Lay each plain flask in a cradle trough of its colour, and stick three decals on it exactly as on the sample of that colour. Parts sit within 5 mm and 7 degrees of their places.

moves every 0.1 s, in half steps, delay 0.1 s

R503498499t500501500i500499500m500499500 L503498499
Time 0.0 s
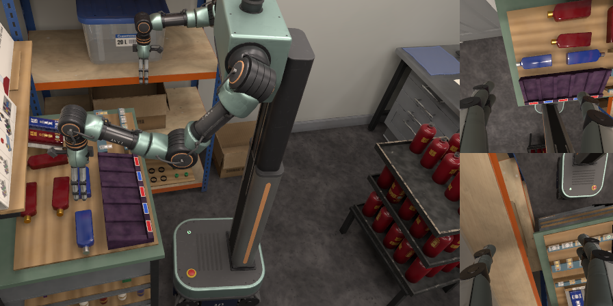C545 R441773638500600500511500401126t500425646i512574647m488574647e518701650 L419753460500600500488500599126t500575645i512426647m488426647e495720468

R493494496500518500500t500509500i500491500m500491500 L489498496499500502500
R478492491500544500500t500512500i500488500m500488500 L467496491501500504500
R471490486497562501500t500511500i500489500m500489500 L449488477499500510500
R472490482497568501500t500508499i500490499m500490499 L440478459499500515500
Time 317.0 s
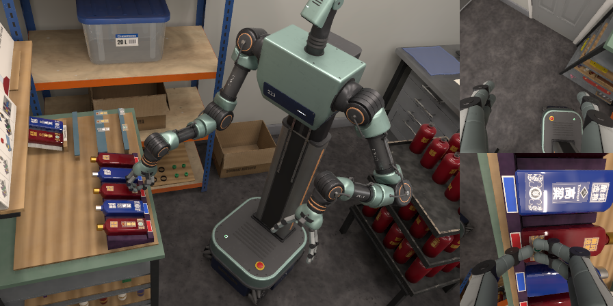C545 R451813502467594490410465472000t500487637i512503639m488503639e525765565 L589777429470590468427500568126t500575645i512426647m488426647e676752473

Ri500508506m500507506
R501504503501500498500i500510506m500510506
R499506502503500492500i500514507m500514507
R497508501504500489500
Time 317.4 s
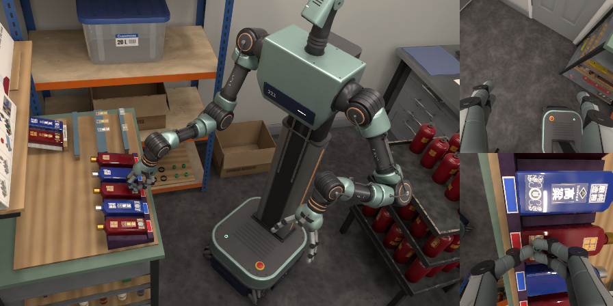C545 R451812502467594490410466472000t500487637i512503640m488503640e525765565 L589777429470590468427500568126t500575645i512426647m488426647e676752473

R497510501504500489500
R497510501503500492500
R495512503i500509505m500510505
Ri500509505m500510505
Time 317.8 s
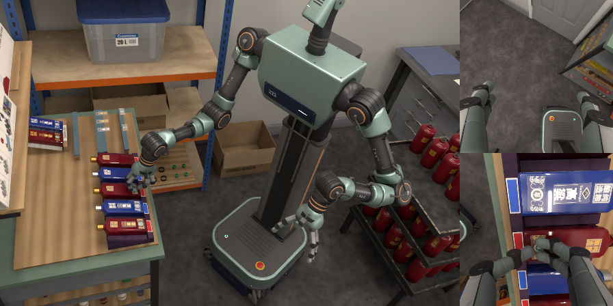C545 R452812501472596492409471471003t500487636i512507642m488507642e522764564 L589777429470590468427500568126t500575645i512426647m488426647e676753473

R497512503501500498500m500511506
R501514504i500510506m500512506
R503514505i500510505m500512505
R504512506501500496500i500511505m500513505
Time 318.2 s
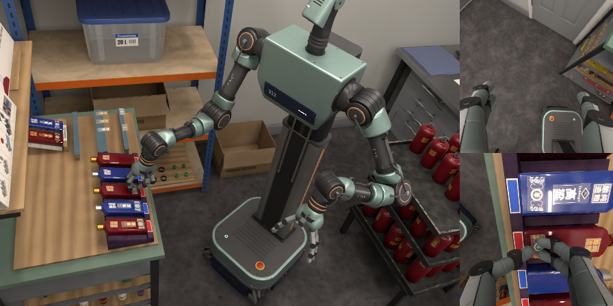C545 R452812502473596492409471471005t500487636i512510644m488510644e522764564 L589777429470590468427500568126t500575645i512426647m488426647e676753473

R503506505502500494500
R501498504503500491500
R491486501505500485500i500500501m500499501
R485476499506500481500i500498501m500495501
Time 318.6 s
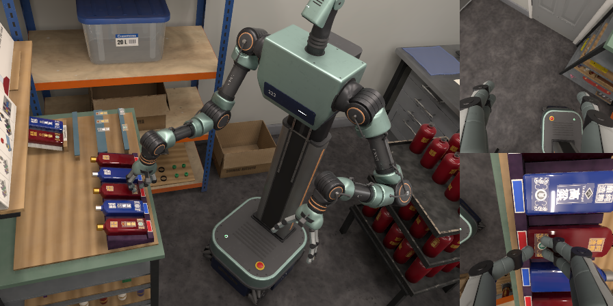C545 R453811502477597493407476471012t500487636i512516647m488517647e522764564 L589777429470590468427500568126t500575645i512426647m488426647e676753473

R492478499503500484500i500496499m500493499
Rm500497499
R503496505i500499499m500500499
hold
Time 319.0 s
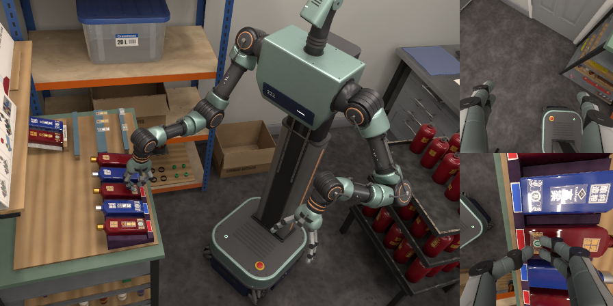C545 R452808501486599495406485470008t500487636i512513647m488512647e515760561 L589777429471590468427500568126t500575645i512426647m488426647e676752473

R501500503
R509504499501502496500
R516510495503504492500
R516512497
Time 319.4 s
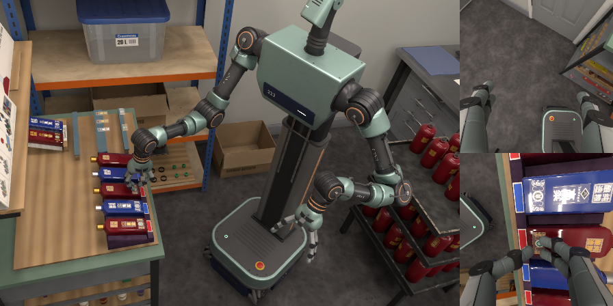C545 R453809501487599496405487471008t500487636i512512647m488512647e516760561 L589777429470590468427500568126t500575645i512426647m488426647e676752473

R509514499501502496500
R502512501
R498510499
R500508500i500502501m500501501
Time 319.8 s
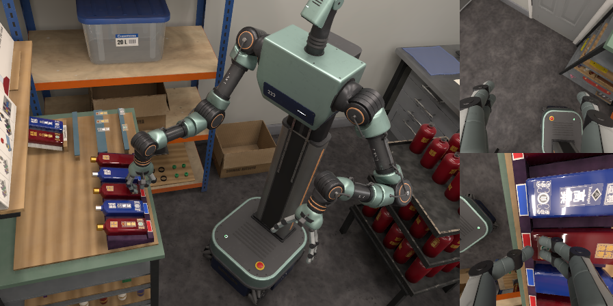C545 R454811501490599497404489472007t500487636i512512646m488512646e516760559 L589777429470590468427500568126t500575645i512426647m488426647e676752473

Ri500504502m500504502
R504498501i500506502m500506502
R505490504i500507503m500507503
R507480504i500508503m500507503
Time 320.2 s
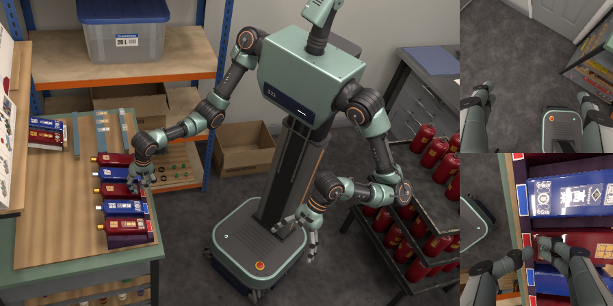C545 R455811501490599497404489472009t500487636i512514647m488514647e516760559 L589777429470590468427500568126t500575645i512426647m488426647e676752473

R507472504i500501501m500501501
R509472503i500497499m500497499
R508476503i500495498m500495498
R503486503
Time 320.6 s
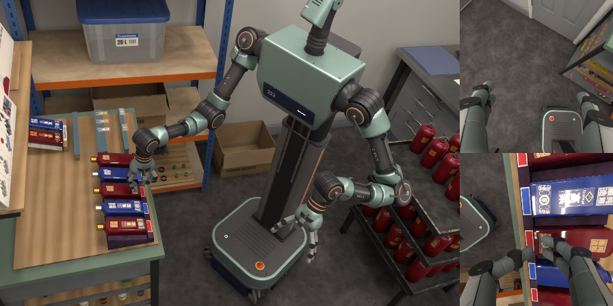C545 R456806501490599497404489472012t500487636i512516648m488516648e517760560 L589777429470590468427500568126t500575645i512426647m488426647e676752473

hold
R499498502
hold
R502496507t500485503i500515499m500515499
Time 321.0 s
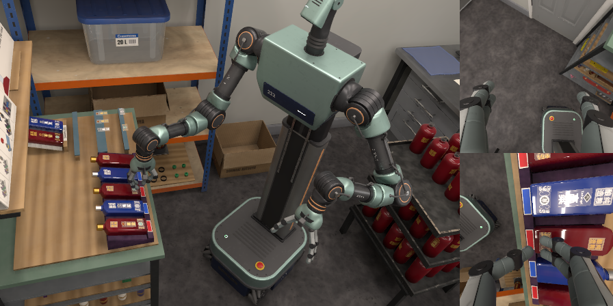C545 R456805501490599497404489472009t500487636i512514647m488513647e517760560 L589777429470590468427500568126t500575645i512426647m488426647e676752473

R498486525t500482499i500518484m500519484
R492476550t500485493i500516484
R483476577i500508487m500508487
R474480599501500498500t500498495i500497495m500497495
